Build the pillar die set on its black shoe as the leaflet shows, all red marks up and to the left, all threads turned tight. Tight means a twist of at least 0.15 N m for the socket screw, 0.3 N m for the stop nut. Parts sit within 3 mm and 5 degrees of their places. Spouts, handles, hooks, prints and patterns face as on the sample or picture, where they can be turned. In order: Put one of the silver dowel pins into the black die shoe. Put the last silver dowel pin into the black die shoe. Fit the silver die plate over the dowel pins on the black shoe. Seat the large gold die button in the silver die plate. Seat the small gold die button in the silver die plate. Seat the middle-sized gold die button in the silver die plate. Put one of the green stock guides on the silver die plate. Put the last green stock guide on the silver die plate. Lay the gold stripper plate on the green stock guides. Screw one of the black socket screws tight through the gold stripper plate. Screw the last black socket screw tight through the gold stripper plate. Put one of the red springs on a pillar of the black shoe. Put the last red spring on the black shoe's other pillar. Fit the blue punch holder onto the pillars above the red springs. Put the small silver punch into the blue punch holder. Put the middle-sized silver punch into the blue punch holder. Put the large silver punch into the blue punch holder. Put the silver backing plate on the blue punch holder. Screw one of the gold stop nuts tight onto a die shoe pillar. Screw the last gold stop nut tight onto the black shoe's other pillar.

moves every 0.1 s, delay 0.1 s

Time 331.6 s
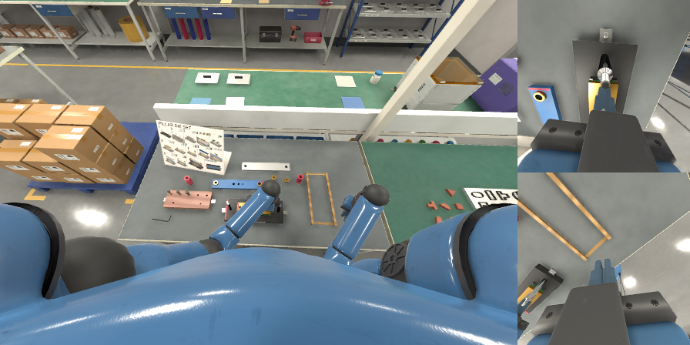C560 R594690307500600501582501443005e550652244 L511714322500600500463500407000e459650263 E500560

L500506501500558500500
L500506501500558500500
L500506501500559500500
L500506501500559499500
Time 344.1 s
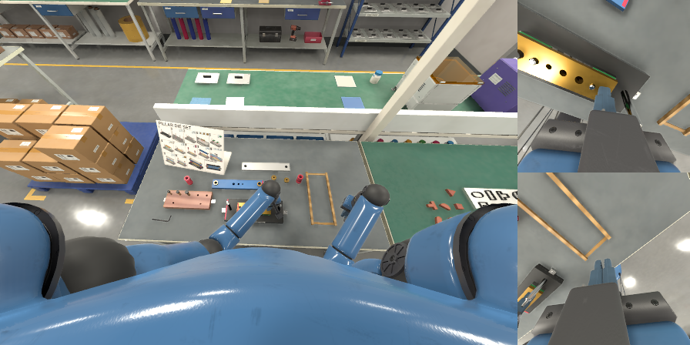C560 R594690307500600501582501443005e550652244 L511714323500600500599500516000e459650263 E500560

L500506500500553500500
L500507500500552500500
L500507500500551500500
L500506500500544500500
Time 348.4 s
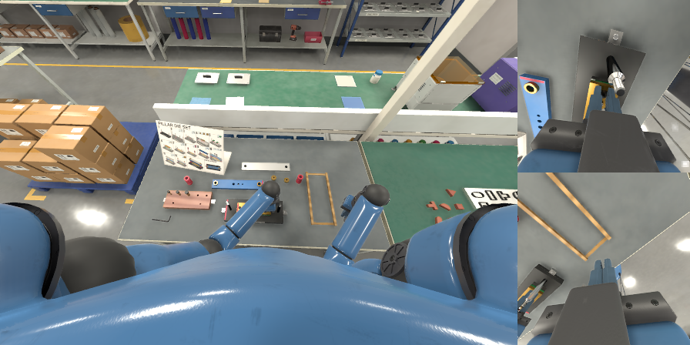C560 R594690307500600501582501443005e550652243 L511716322500600500500500400011e459650262 E500560

L500500500500515500500
L500500500500505500500
hold
hold
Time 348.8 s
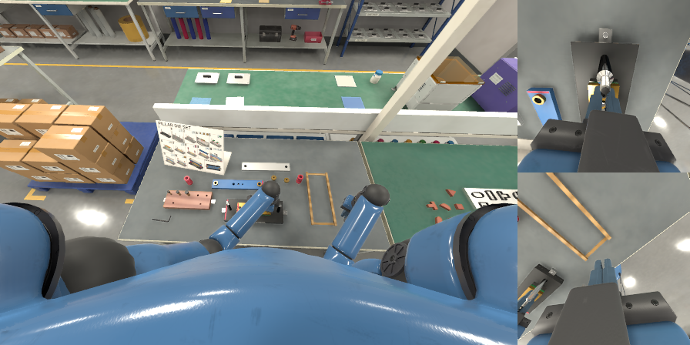C560 R594690307500600501582500443005e550652243 L511716322500600500481500402011e459650262 E500560

L500500501500512500500
L500500501500522500500
L500500501501516500500
hold
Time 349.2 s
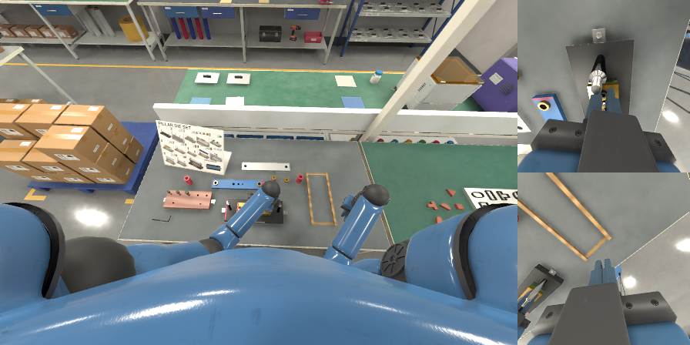C560 R594690307500600501582501443005e550652243 L511716322500600499466499406011e459650263 E500560

hold
L500500501500500500513
hold
hold
hold
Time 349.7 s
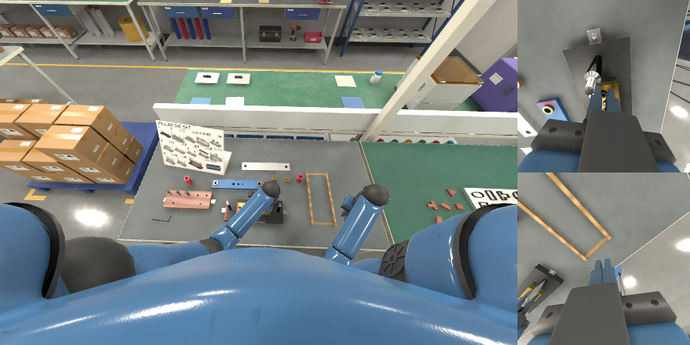C560 R594690307500600501582501443005e550652243 L511716322500600500461500408012e459650262 E500560

hold
hold
hold
L500499499
hold
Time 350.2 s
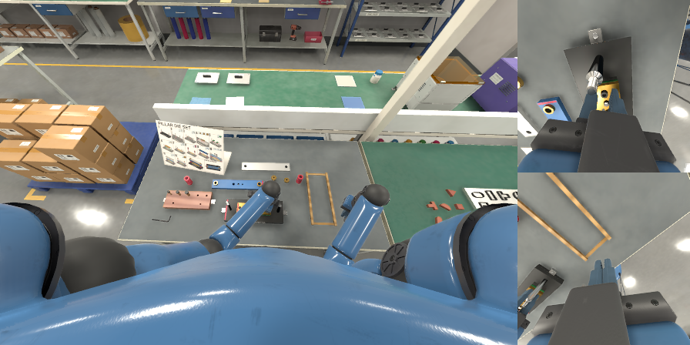C560 R594690307500600501582500443005e550652243 L511716322500600500461500408024e459650262 E500560

hold
hold
L500493500
L499486500500500500522
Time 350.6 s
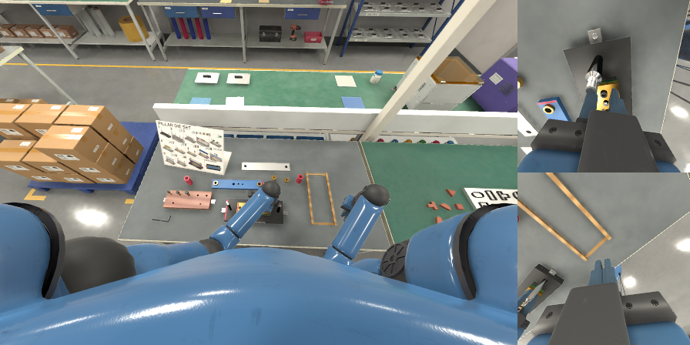C560 R594690307500600501582500443005e550652243 L511715322500600500461500408024e459650262 E500560

L496482501
L492482503500499500500
L483484507500498500500
L472488511500497500500
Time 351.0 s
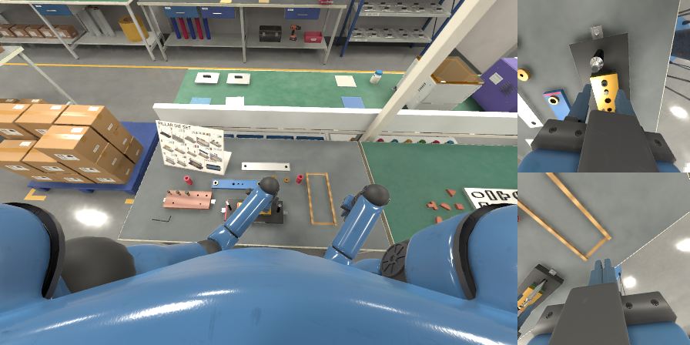C560 R594690307500600501582501443005e550652243 L507707324500600500463500407046e457650261 E500560

L461492515500497500500
L452494518500496500500
L448496520500495500500
L446498521500495501500
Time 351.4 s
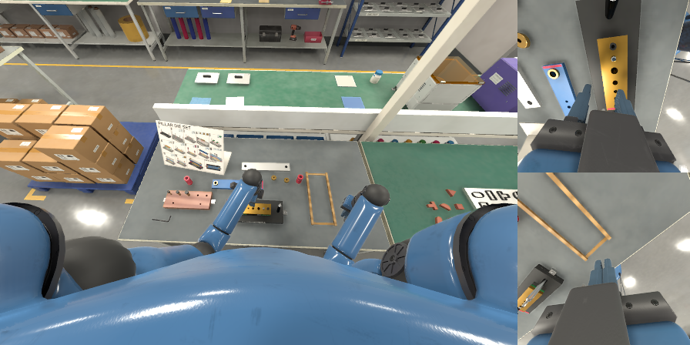C560 R594690307500600501582501443005e550652243 L490704330501600500468500405046e453651260 E500560

L446499521500495501500
L447500521500495501500
L447501522500495501500
L446502522501496501500
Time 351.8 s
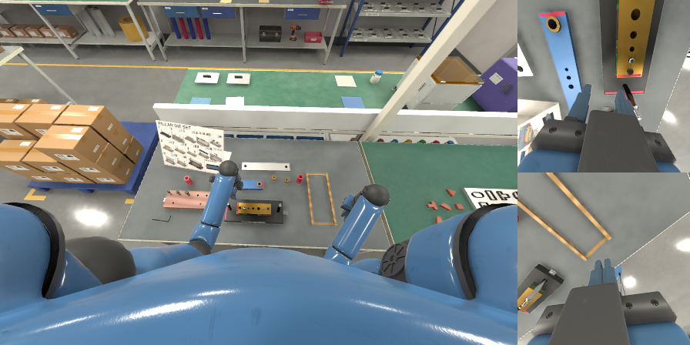C560 R594690307500600501582501443005e550652243 L466704339500600499475499403046e449651261 E500560

L446503521501496500500
L446503521500495500500
L445503522500495501500
L446503522501495501500
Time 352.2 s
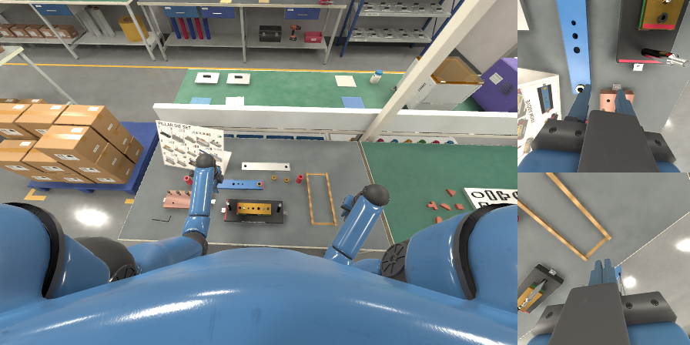C560 R594690307500600501582501443005e550652243 L442705348501600499482500402046e445650268 E500560

L446503522501495501500
L446504522500495501500
L446505522500495501500
L447506522500495501500
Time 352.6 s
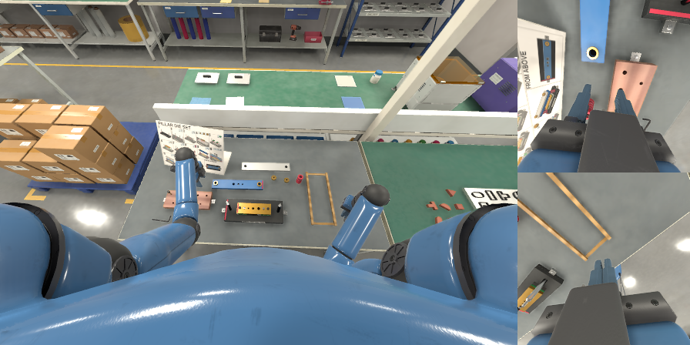C560 R594690307500600501582501443005e550652243 L418707358500600500490500401046e438646279 E500560

L450507520500496501500
L457509517501496500500
L471509512501497500500
L484508507
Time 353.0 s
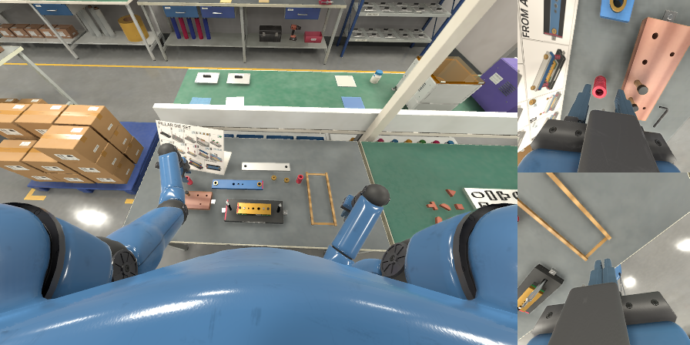C560 R594690307500600501582500443005e550652243 L398711365501600500496500400046e428638291 E500560

L493504503
hold
hold
L501500500
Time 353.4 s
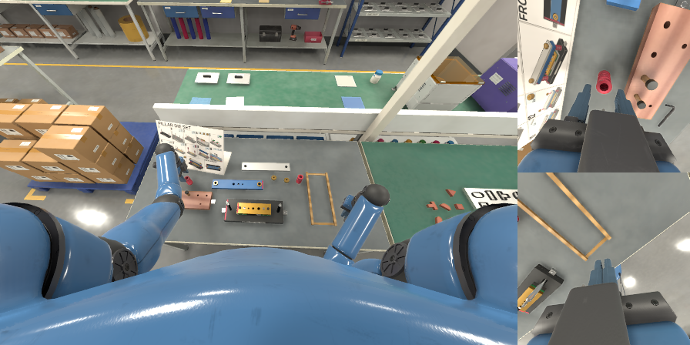C560 R594690307500600501582500443005e550652243 L395712367500600500496500400046e425636295 E500560

hold
hold
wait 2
L501505499
L501511499
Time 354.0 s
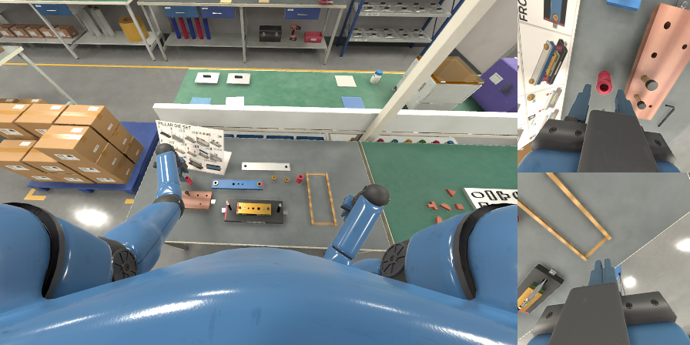C560 R594690307500600501582500443005e550652243 L395713367500600500496500400046e425636295 E500560

L501516500
L501518500
L500516500
L500512500
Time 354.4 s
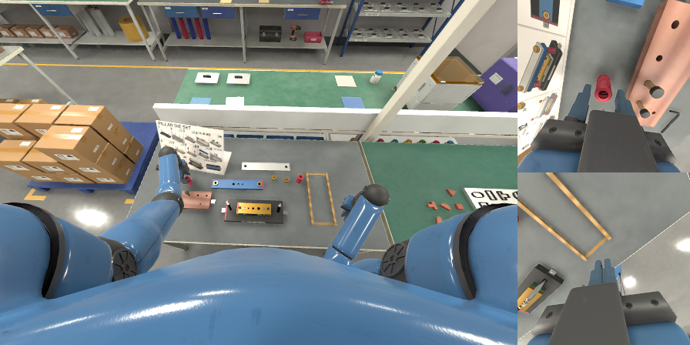C560 R594690307500600501582500443005e550652243 L395719366500600500496500400046e424634297 E500560

L500506500
hold
hold
L500500499500499500460
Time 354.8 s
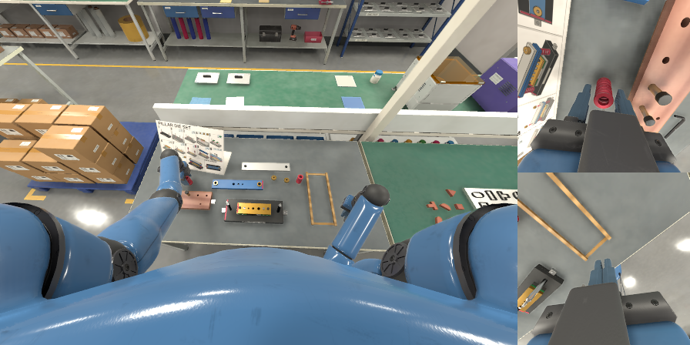C560 R594690307500600501582500443005e550652243 L395723367500600500496500400046e424633298 E500560

L500500500500499500460
L500500500500500500460
L500500500500500500461
hold
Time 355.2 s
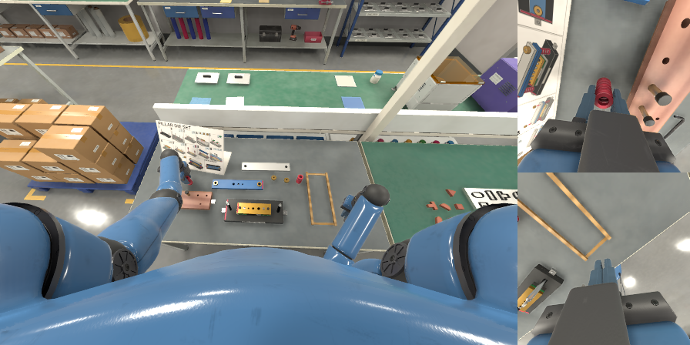C560 R594690307500600501582500443005e550652243 L395723367500600500497500400031e424633298 E500560

hold
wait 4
L500492500
L500484500
L502474499503499501500
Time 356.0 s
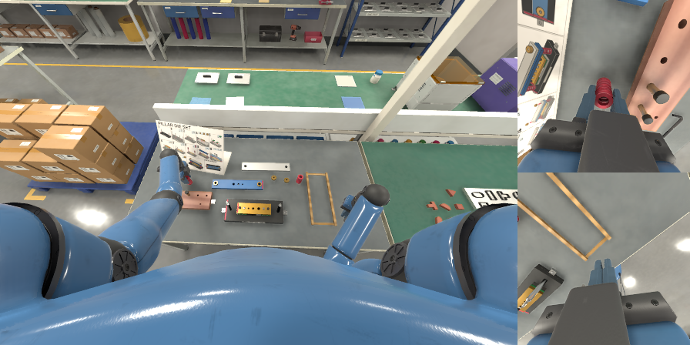C560 R594690307500600501582500443005e550652243 L395720366500600500497500400031e424633297 E500560

L506468497506498502500
L513466493507497502500
L519467488506497502500
L525470484505497501500
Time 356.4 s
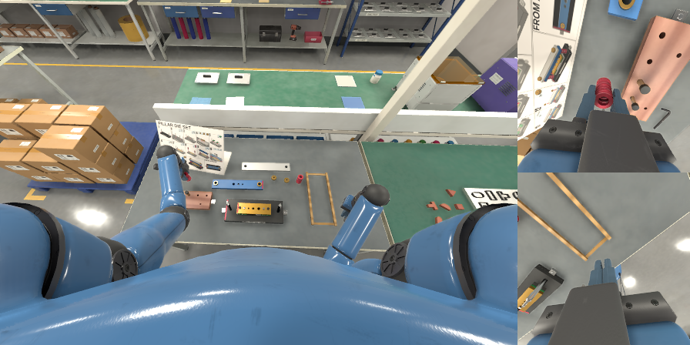C560 R594690307500600501582500443005e550652243 L399707364497600509501509400031e429641287 E500560

L530472481505496500500
L537475477504496499500
L542477473502496498500
L546479470501495498500
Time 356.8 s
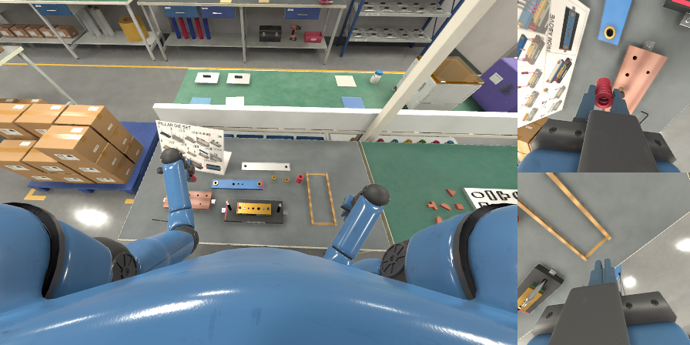C560 R594690307500600501582500443005e550652243 L416694354497599515507516401031e439649268 E500560

L548481468501495498500
L548483467500496497500
L549485467500496496500
L549487467498495496500
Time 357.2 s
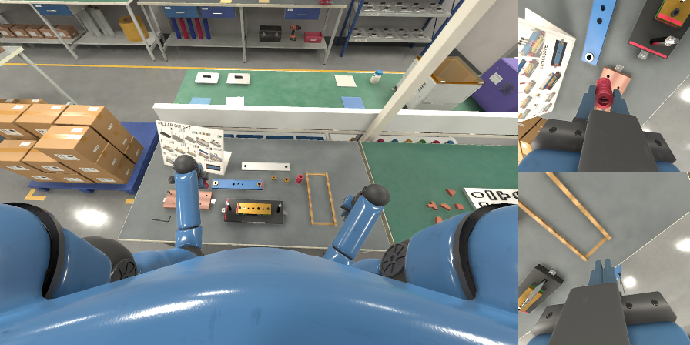C560 R594690307500600501582500443005e550652243 L434687341498599516513517402031e444651257 E500560

L549489467495495497500
L545492469493496498500
L539496473492497499500
L526502481494497499500
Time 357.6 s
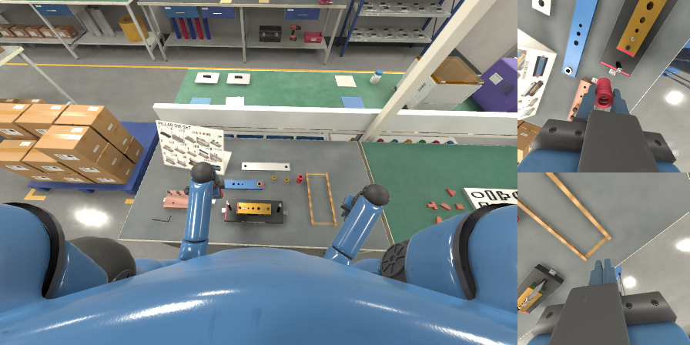C560 R594690307500600501582500443005e550652243 L457682326500600508521508403031e445652248 E500560

L514505490496498499500
L506504496
L502501499499500500500
hold
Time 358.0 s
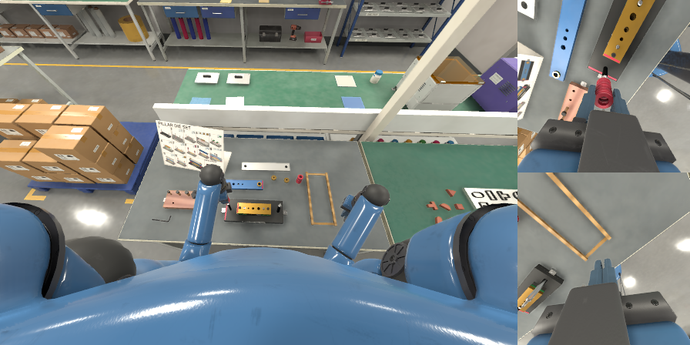C560 R594690307500600501582500443005e550652243 L460684323501600504523504403031e445652247 E500560

hold
hold
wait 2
L500505500
L500510500499500500500
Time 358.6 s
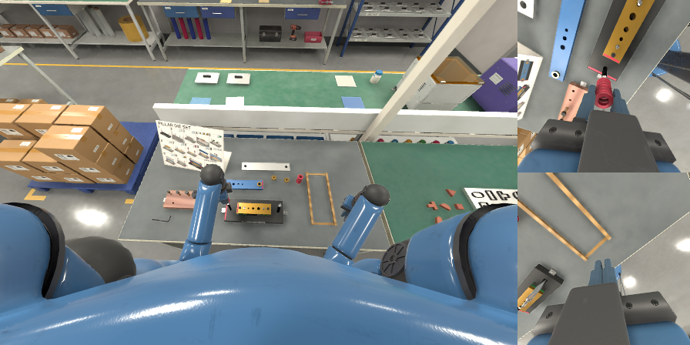C560 R594690307500600501582500443005e550652243 L461684323501600504523504403031e445652247 E500560

L500513500498500500500
L501514501498500501500
L501513501498500501500
L501512500
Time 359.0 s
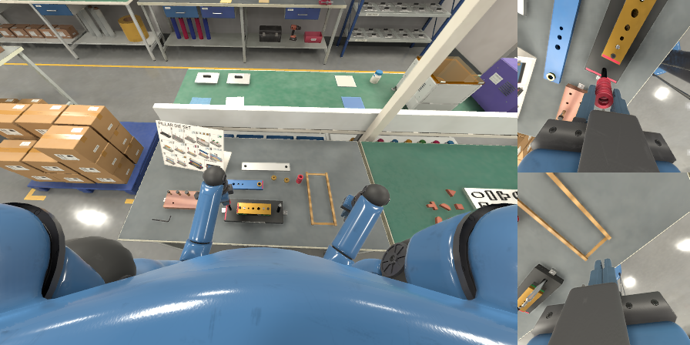C560 R594690307500600501582500443005e550652243 L461690324500600501523501403031e445652247 E500560

L500512499
L500513499
L501518500
L501522500
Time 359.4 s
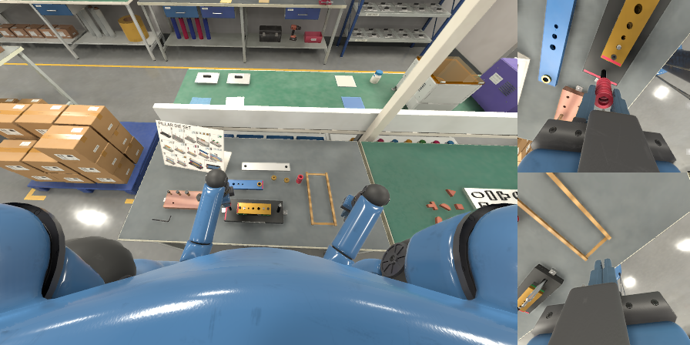C560 R595690307500600501582500443005e550652243 L461698324499600500523501403031e445652246 E500560

L501524500
L501524500
L501524500
L501523500
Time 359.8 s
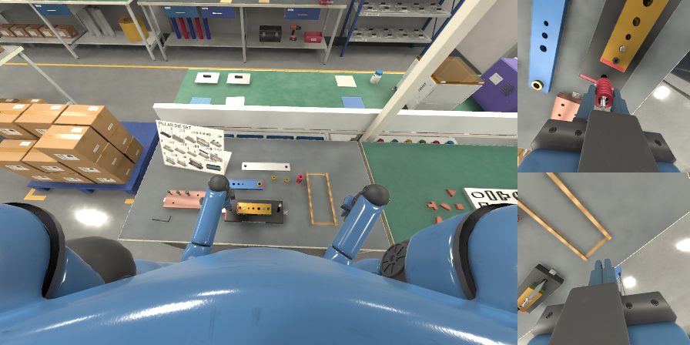C560 R595690307500600501582500443005e550652243 L461707324500600500523500403031e445652245 E500560

L501519500
L501514500
L502509500
L502505500
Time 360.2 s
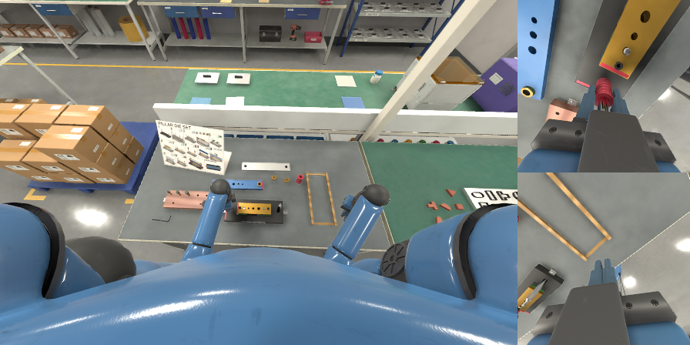C560 R594690307500600501582500443005e550652243 L461715324500600500523500403031e445652245 E500560

L502502500
hold
hold
L501501500
L501500500499500500514
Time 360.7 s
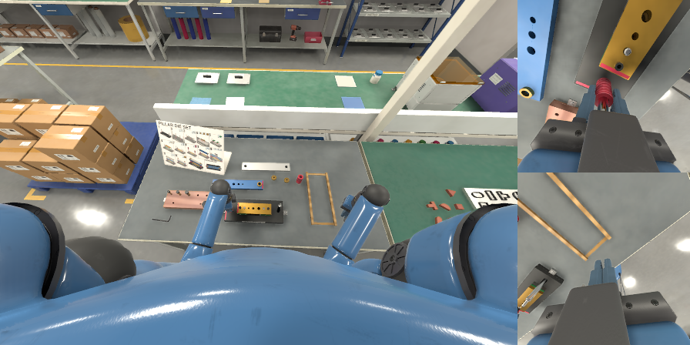C560 R595690307500600501582500443005e550652243 L461716324500600501523501403031e445652245 E500560

hold
hold
L502500500
L501500500
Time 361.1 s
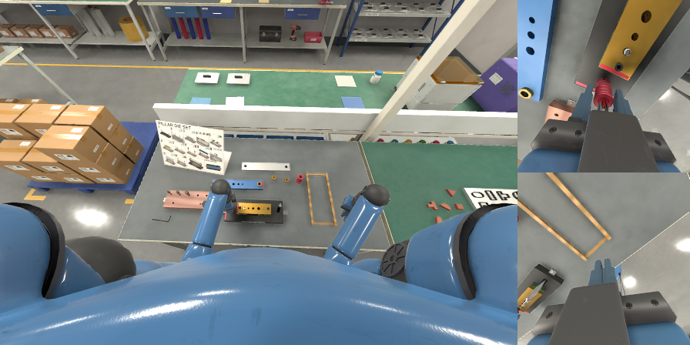C560 R594690307500600501582500443005e550652243 L461716324500600500523500403045e445652246 E500560

hold
hold
hold
R498495502501499499540 L500492500
R497490507502499498540 L500483500
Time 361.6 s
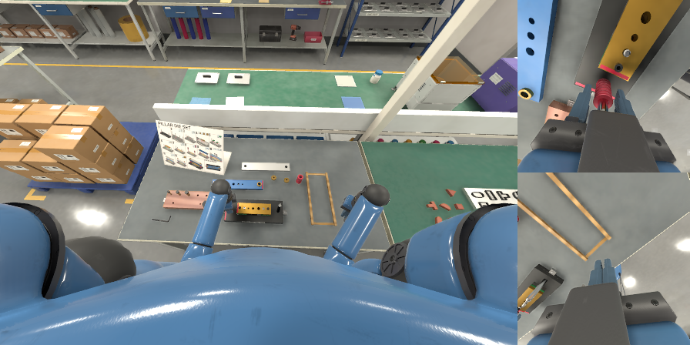C560 R594690307500600501582500443005e550652243 L461716324500600500523500403045e445652246 E500560

R492490517504498498540 L500474500
R486493528506496497540 L500468500
R480498539507495497540 L500465500
R475504548506494498527 L500465500500499500500
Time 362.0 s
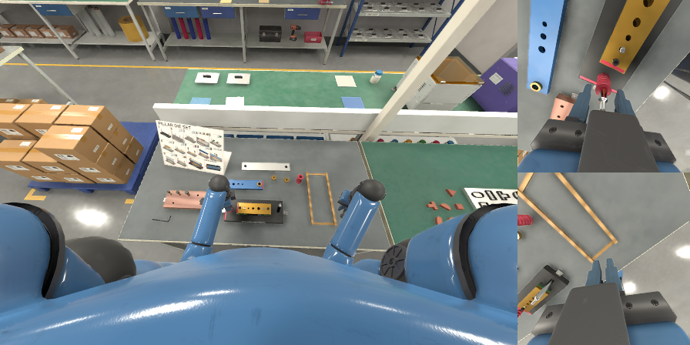C560 R591686314504600507584501446019e551652244 L461705324500600500523500403045e445652246 E500560

R473508551504494500500 L499467501502495500500
R473511550503494501500 L496470502503489499500
R473513549502494501500 L487475503505481498500
R473515548500494501500 L475480504507474498500
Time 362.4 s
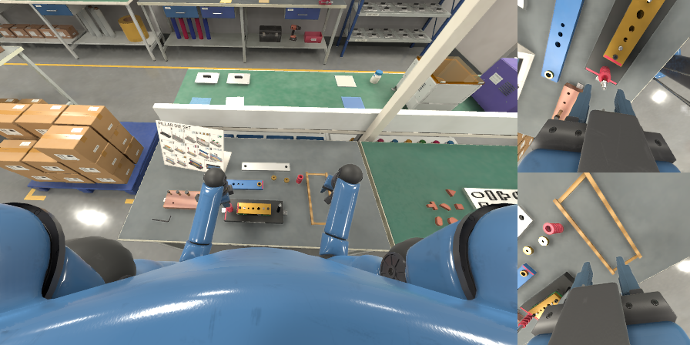C560 R579690335504599513589502454046e555652253 L460690324500600503531503405045e445652246 E500560

R473517547500494501500 L462487505507467498500
R474518546499494501500 L453493506505461497500
R475521543497494501500 L449498502503459497500
R478524539495494501500 L448500497502458498500
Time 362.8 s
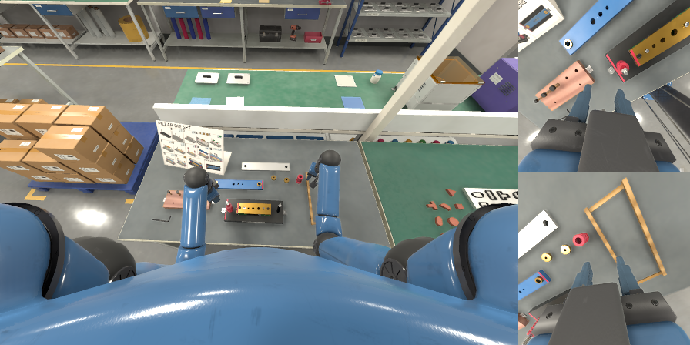C560 R567697356502599513592503462046e556649270 L445684326500599513572509432045e445652243 E500560

R483526530494495501500 L449501489501458498500
R489525520494496501500 L451501481500458497500
R494521510495497501500 L455501473498458497500
R498515503496498500500 L458502468496458497500
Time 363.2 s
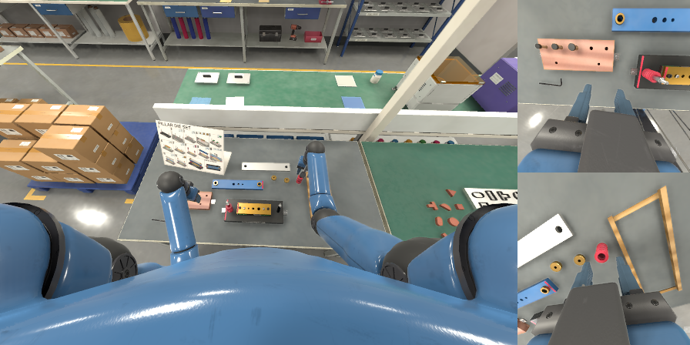C560 R559710370500600502595501470046e555641290 L420684320496599513600504497045e448652240 E500560

R500508500 L463506469494461496500
L470510472493466495500
R500500500 L481512482494476497500
L491512491496485498500
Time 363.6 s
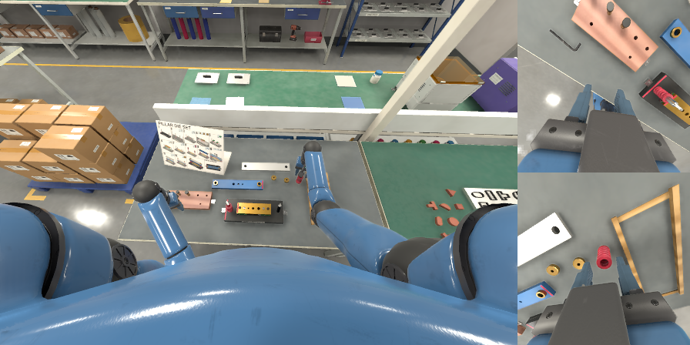C560 R559713371500600500596500471046e555640292 L406686309498600504589500546045e448652242 E500560

L497507497498493499500
hold
hold
hold
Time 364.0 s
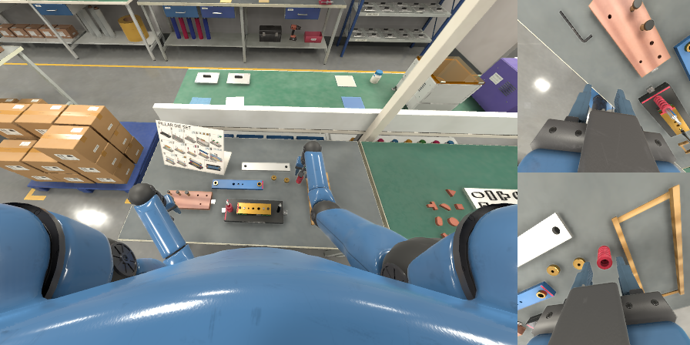C560 R559713370500600500596500471046e555640292 L404690306500600500581500558045e448652243 E500560

hold
hold
hold
R500505499
R499511497
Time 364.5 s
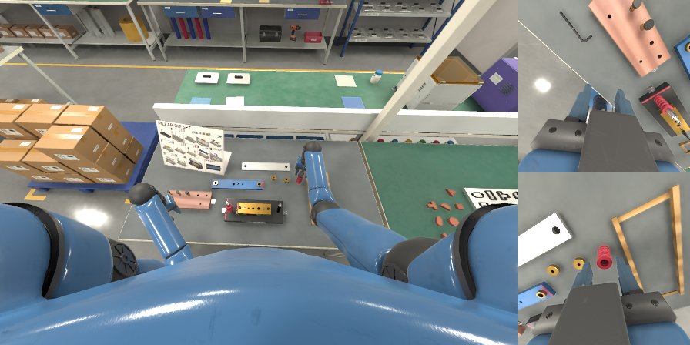C560 R559713370500600500596500471046e555640292 L404690306500600500582500558045e448652243 E500560

R499516497
R499518498
R500516499
R500512499
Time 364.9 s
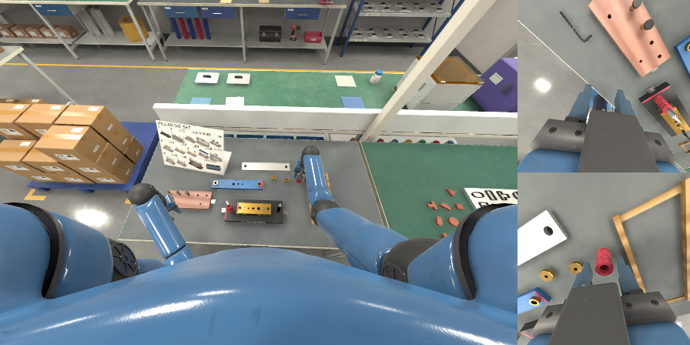C560 R558721369500600500596500471046e555640293 L404690306500600500582500558045e448652243 E500560

R500506500
R500502500
hold
R500500499500500501460
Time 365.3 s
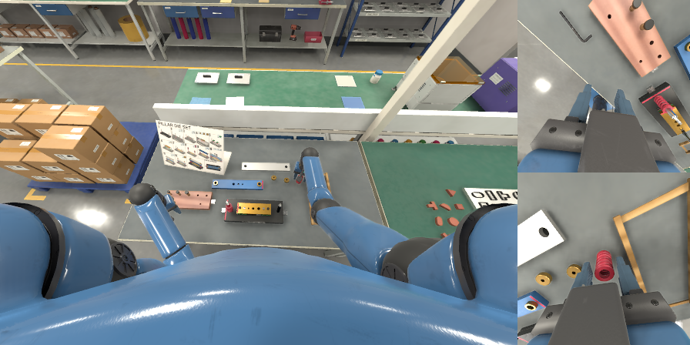C560 R558723369500600500596500471046e555639293 L404690306500600500582500558045e448652243 E500560

R500499500500500501460
R500499500500500500460
hold
hold
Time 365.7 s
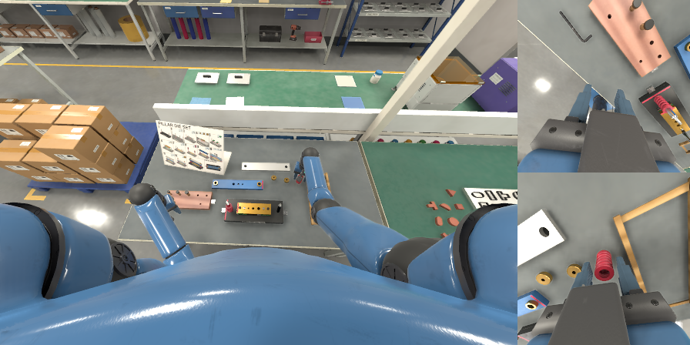C560 R558723369500600500596500471046e555639293 L404690306500600500582500558045e448652243 E500560

hold
hold
R500500500500500500464
hold
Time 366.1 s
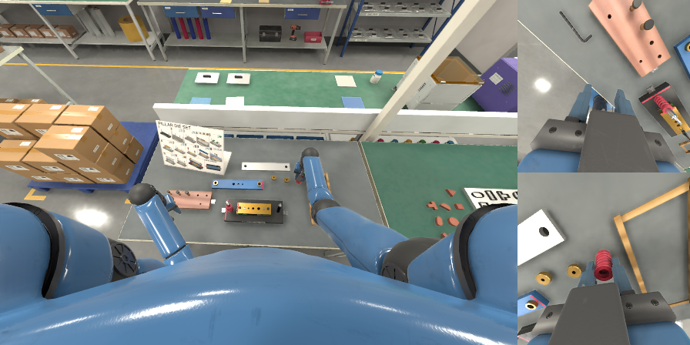C560 R558723369500600500596500471031e555639293 L404690306500600500582500558045e448652243 E500560

hold
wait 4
R500493500
R500485500501500500500
R499475499504498500500
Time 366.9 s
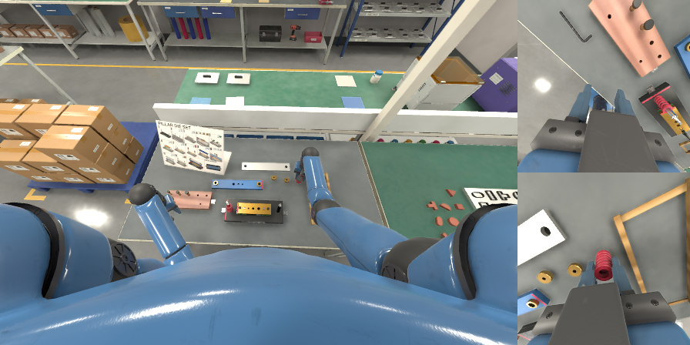C560 R558721369500600500596500471030e555640293 L404690306500600500582500558045e448652243 E500560

R497466496507497500500
R492463491508496500500
R488464485508496500500
R484466478506496500500
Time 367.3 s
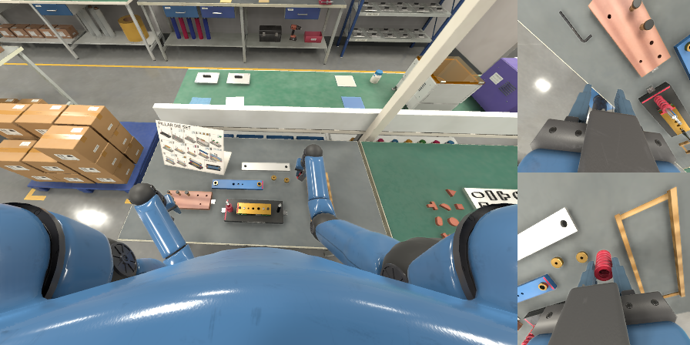C560 R556706367500599511597503476030e554645282 L404690306500600500582500558045e448652243 E500560

R480469472504495500500
R476472467502495500500
R472475462500495501500
R470478459500494501500
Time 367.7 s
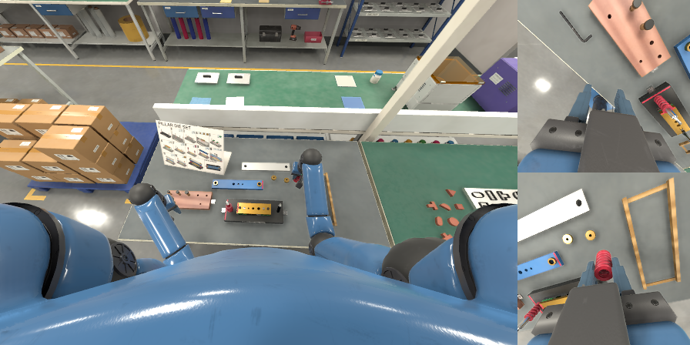C560 R547693354499599516598504483030e552650267 L404690306500600500582500558045e448652243 E500560

R469481456500494501500
R468483455497494501500
R469485455494494500500
R473490459493495499500
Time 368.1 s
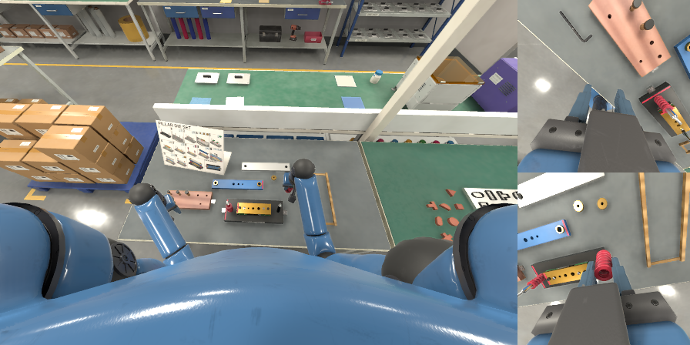C560 R533684335496599514600505492030e552652254 L404690306500600500582500558045e448652243 E500560

R477495466493496499500
R485501478494497499500
R493505489496499499500
R497504496
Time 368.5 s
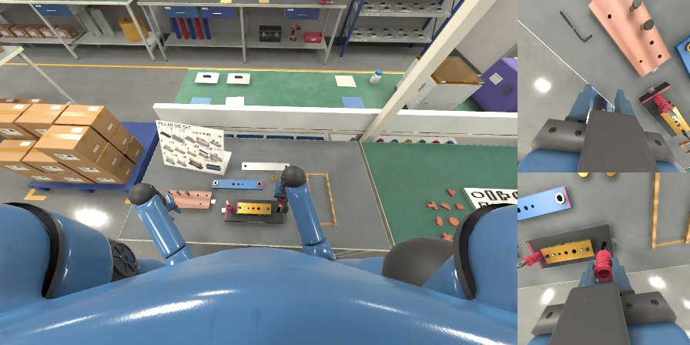C560 R525683322498600505600502497030e553652249 L404690306500600500582500558045e448652243 E500560

hold
hold
R500500499
hold
hold
